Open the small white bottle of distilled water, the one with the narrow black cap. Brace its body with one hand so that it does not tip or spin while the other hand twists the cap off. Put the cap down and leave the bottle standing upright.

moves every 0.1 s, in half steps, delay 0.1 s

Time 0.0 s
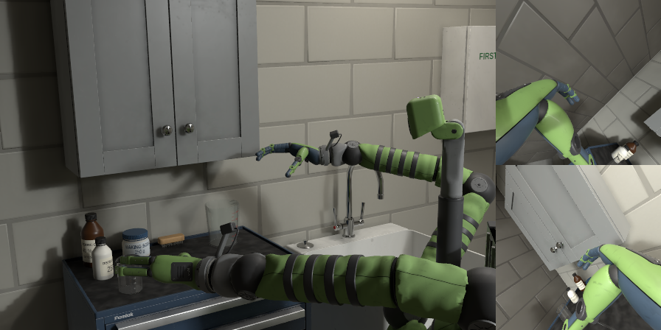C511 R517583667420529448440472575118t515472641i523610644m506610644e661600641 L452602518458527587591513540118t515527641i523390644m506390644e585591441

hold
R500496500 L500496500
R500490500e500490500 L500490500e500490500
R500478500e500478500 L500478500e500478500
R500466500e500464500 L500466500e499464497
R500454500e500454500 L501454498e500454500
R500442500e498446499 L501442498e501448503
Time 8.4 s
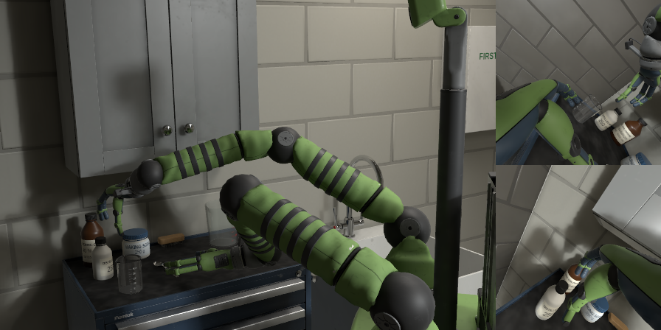C511 R391622650474593525431464563074t515496645i523585644m506585644e519570633 L448646634422524558559500580112t515522642i523396644m506395644e495580549

R460510522
hold
R497498503
hold
hold
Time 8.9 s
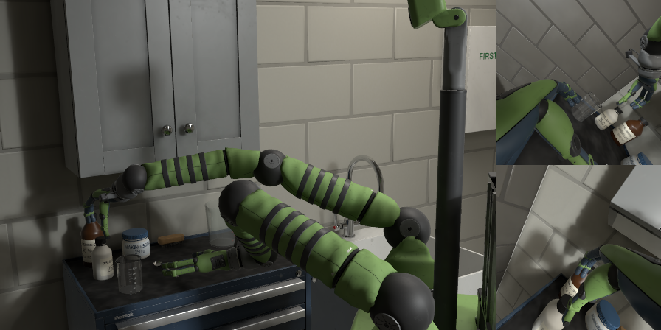C511 R384624654472593525431463562074t515496645i523585644m506585644e515577631 L447646635422524558559500580112t515522642i523396644m506395644e495580550

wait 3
R504494495 L503498497
hold
L502496496
L502496496
hold
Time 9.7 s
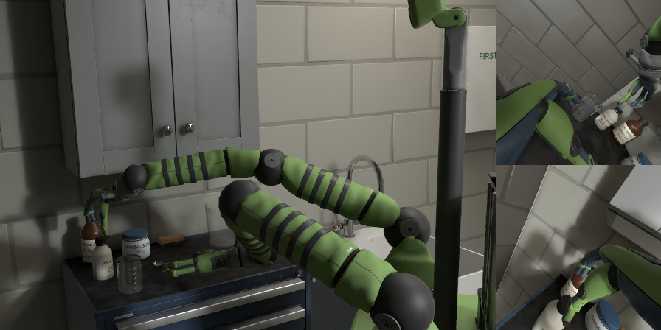C511 R384624654472593525431462562074t515496645i523585644m506585644e515577631 L447646635422524558559500580112t515522642i523396644m506395644e495580549

hold
R503512497t500502500i500497500m500497500
R503526499t500507501i500492500m500492500
R503538499t500511501i500488500m500488500
R503542499t500511501i500488500m500488500
R503542499t500512501i500488500m500488500
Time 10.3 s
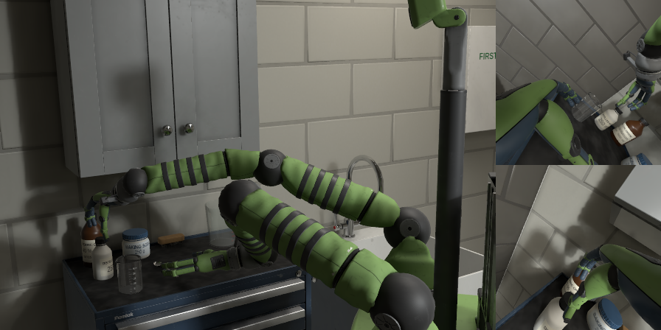C511 R384629654472593525431462562052t515507646i523574644m506574644e514578631 L447646635422524558559500580112t515522642i523396644m506395644e495580549

R503540497t500512501i500488500m500488500
R503528499t500501500i500499500m500499500
Rt500509501i499495498m500498499
Rt501521501i499489496m500495497
Rt500518501i499490497m500495498
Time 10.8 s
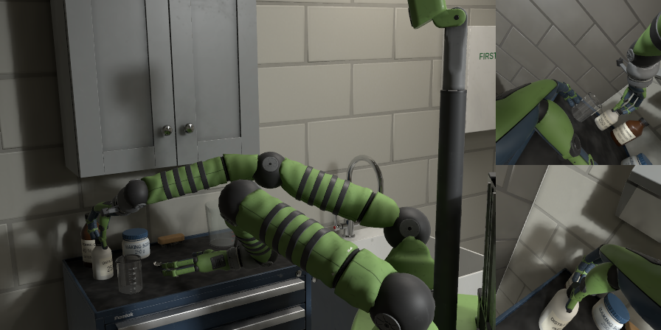C511 R384634654472593525432462562033t515517647i523564643m506566643e514579632 L447646635422524558559500580112t515522642i523396644m506395644e495580549

Rt501517500i499489497m500493498
Rt501517500i498489497m500492498
Rt501518500i498488497m500491498
Rt502520500i498488496
hold
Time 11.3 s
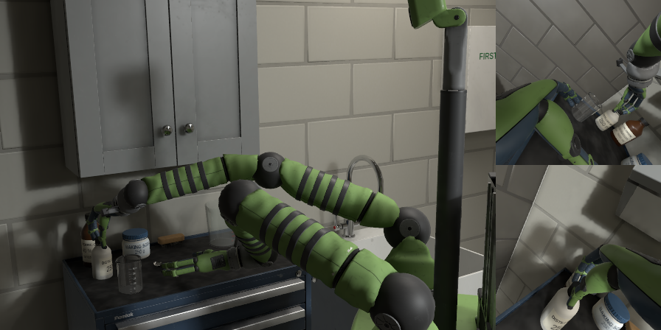C511 R384634654472593525431463563029t515519647i523562643m506565644e514579632 L447646635422524558559500580112t515522642i523396644m506395644e495580549

Rt502522500i499487496m500491497
hold
Rt502524499i498486495m500490496
hold
Rt503526499i497485494
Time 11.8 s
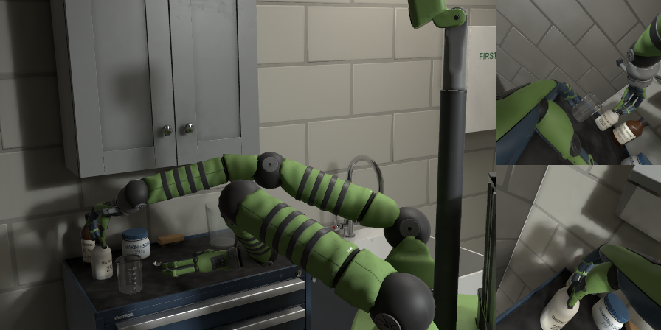C511 R384634654472593525431463563029t515520647i523562643m506565644e514579632 L447646635422524558559500580112t515522642i523396644m506395644e495580549

hold
R502498496t503528499i498484494m499489496
R502484496
R505470498t503530498i498482493m500488495
R522460498500504500500t503530498e516476513
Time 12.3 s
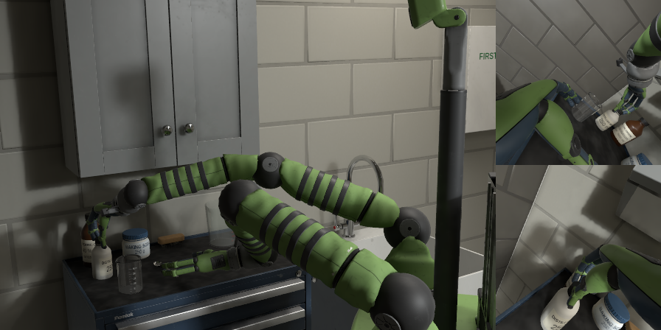C511 R384633654473593525431463562027t515521647i523562643m506565644e514579631 L447646635422524558559500580112t515522642i523396644m506395644e495580549

R546460500499508502500t503529498e528450521
R574470500500514500500t503527499i497483494e542432524
R589482500500518500500t502525499i497485494m500489496
R600490500500520500500t502524499
R601496501500520500500
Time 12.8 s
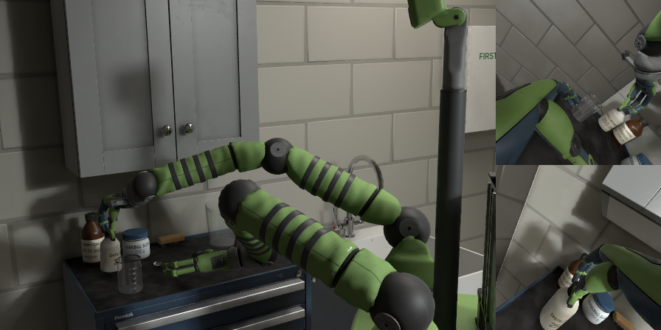C511 R396628654474593527437463568027t516522647i523562643m506565644e523565636 L447646635422524558559500580112t515522642i523396644m506395644e495580549

R601496497500520500500
R599496492501522498500
R595496481501522498500
R589496470501522498500
R583498457501522498500
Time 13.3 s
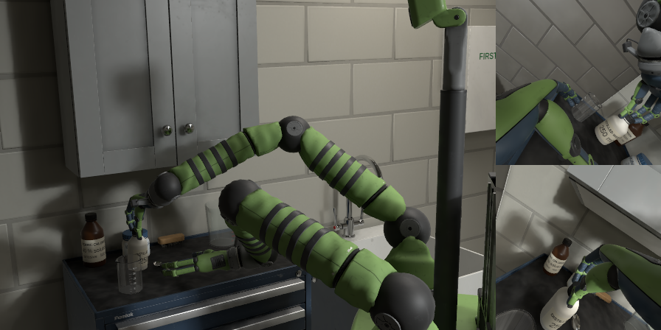C511 R418628653478593531449462577027t516521647i523562643m506565644e533552636 L447646635422524558559500580112t515522642i523396644m506395644e495580549

R577498450501522498500e515476485
R567504448501520498500
R556510454501516498500
R537520468498512499500
R521526481
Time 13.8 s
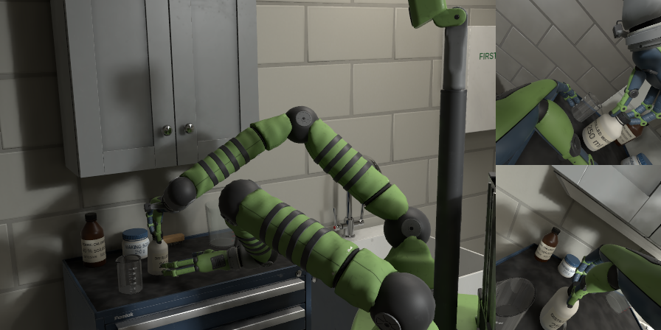C511 R432630644483593534459462583027t516521647i523562643m506565644e536548633 L447646635422524558559500580112t515522642i523396644m506395644e495580549

R508528490
R504526495
R502516496501500498500
hold
hold
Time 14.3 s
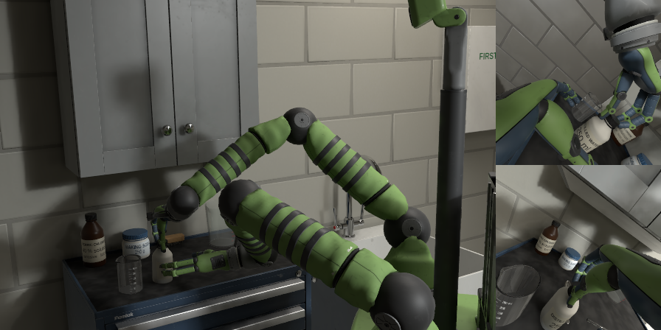C511 R433634643484593533460463584027t516521647i523562643m506565644e534549632 L447646635422524558559500580112t515522642i523396644m506395644e495580549

hold
R503504499500500500500t501518500i499488496m500492497 L486504514t500497500i500503500m500503500
Rt500506500i500496499m500497499 L467510527t500494500i500505500m500505500
Rt500499500i500501500m500501500 L447518545t500494500i500505500m500505500
Rt500499500i499501500m500501500 L436522554t499496503i500505500m500505500
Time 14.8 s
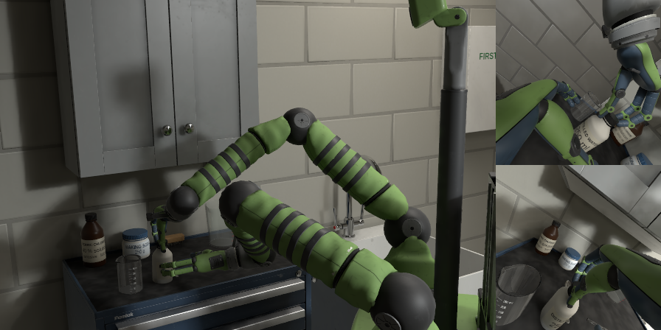C511 R433634643484593534460463584029t516521647i523563644m506566644e534549632 L444647637422524558559500580103t516518643i523399644m506399644e495583552

Rt500498500i499501500m500501500 L437524556t499495501i500505500m500505500
R503502499t500498500i500501500m500502500 L443520554t500493499i500505500m500505500
R503490499t500493500i500505500m500505500 L456514549t500494498i500505500m500505500
R503476499500502500500t500485498i500512499m500511499 L468510541i500505500m500505500
R501466498496510500500t500484498i500515499m500511499 L482504527i500505500m500505500
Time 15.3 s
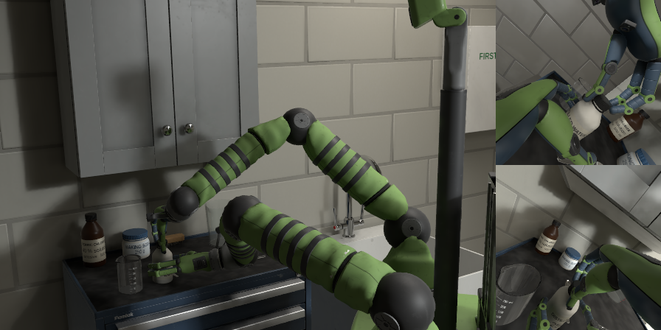C511 R433634643484593533460463584040t516515647i523568644m506571644e534549632 L432652649422524557559500581088t515510643i523407644m506407644e497593559

R500468500493520501500t500490498i500509500m500507499 Li500505500m500505500
R499478502488530502500m500502500 L499498502t501495499i500505500m500505500
R499486502487536501500 Lt500496500i500505500m500505500
R499490502485540500500i500499500 Lt500495501i500505500m500505500
R499492502483542499500 Lt500496501i500505500m500505500
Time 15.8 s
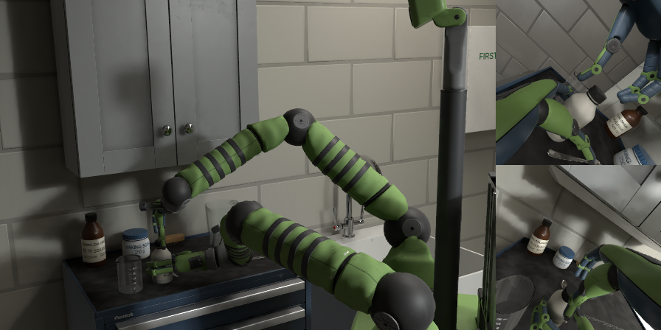C511 R433629643490595529478470593062t516503645i523580644m506580644e532551631 L430653652422524558559500580076t515506644i523416644m506415644e498595560

R499492502483542499500 Lt500495501i500505500m500505500
R499492502482540501500 Lt500495501i500505500m500505500
R499492502484540502500 Lt500495501i500505500m500505500
R500490504484540502500 Lt500495501i500505500m500505500
R500492504485542500500 Lt500501500i500505500m500499500
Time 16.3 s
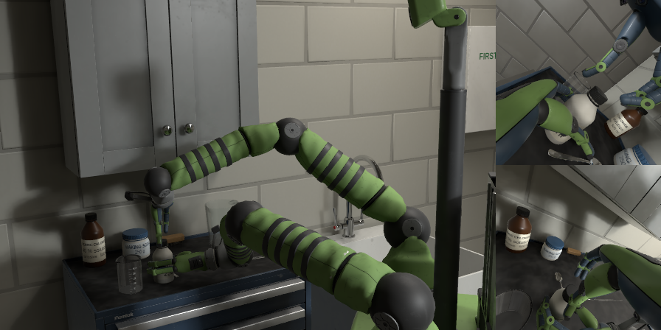C511 R432628644496598518507482598061t516503645i523579644m506580644e526557628 L430653652422524558559500580063t515500645i523423644m506421644e498595560

R500492504485542500500 Lt500499500i500501500m500501499
R501494503483542499500 Lt500487502i499507498m500505498
R501492503483540499500 L501498498t501471503i499515496m500511497
R502492505485540500500 L501502498t501462503i498522494m500514497
R500494504485538500500 L501504498t501467502i498523494m500514496
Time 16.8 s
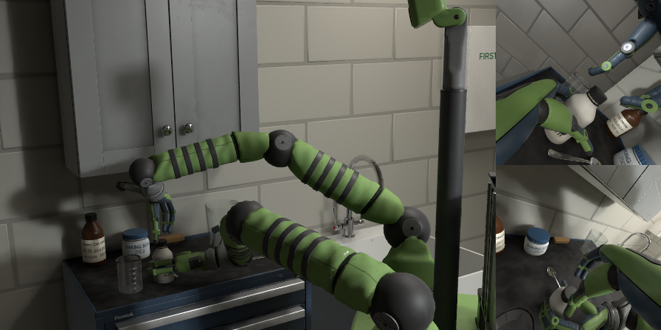C511 R432627644500600508534493594061t516503645i523579644m506580644e519566626 L430653652422524558559500580055t515493647i523425643m506421644e498595560

R501494503487532501500 L501508498t501472501i498524494m500515496
R502496501489526500500 L501510498i498525493
hold
R503498499
hold
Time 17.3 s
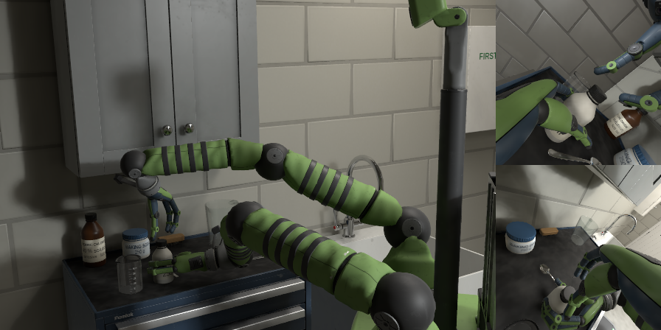C511 R432627645500600500552500586061t516503645i523579644m506580644e515572625 L430653652422523558559500581049t515488648i524425643m507422644e498595560

hold
hold
hold
hold
R500500500
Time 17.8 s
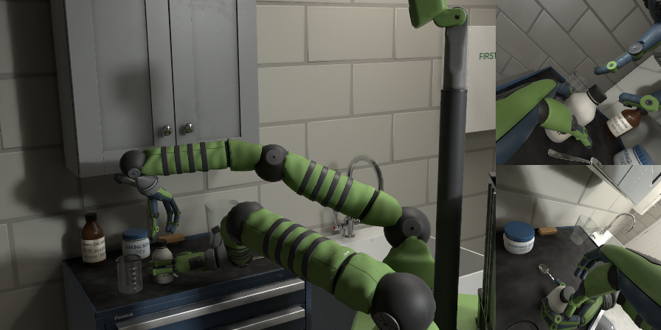C511 R432626645501600500552500585061t516503645i523579644m506580644e515573625 L430653652422524558559500581049t515488648i524425643m507422644e498595560

L503510497
hold
hold
Lt501475500i497523494
hold
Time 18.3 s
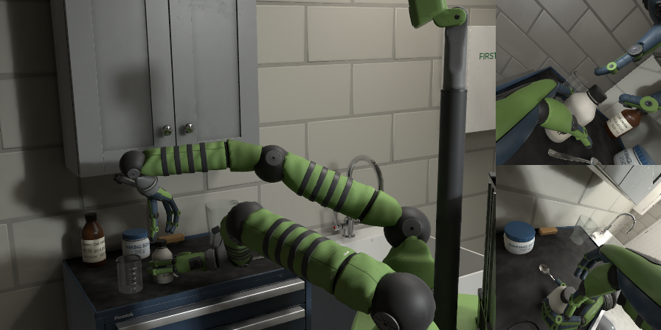C511 R432627645501600500552500585061t516503645i523579644m506580644e515573625 L430653652422523558559500581049t516488649i524425643m507422644e498595560

hold
R501510498t499505501i500495500m500495500
R501524498
R500536500i500495500m500495500
R500538500t500504500i500495500m500495500e497516512
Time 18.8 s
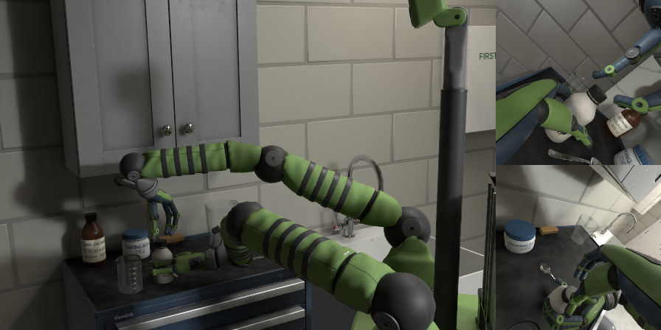C511 R432630645501600500552500586052t515508646i523575644m506575644e515574625 L430653652422523558559501580048t516487649i524425643m507422644e498595560

R500526500i500495500m500495500
R503512499499500502500t500504500i500495500m500495500
R503502499t500505500i500495500m500495500
Rt500505500i500495500m500495500
Rt500499500i500495500m500495500
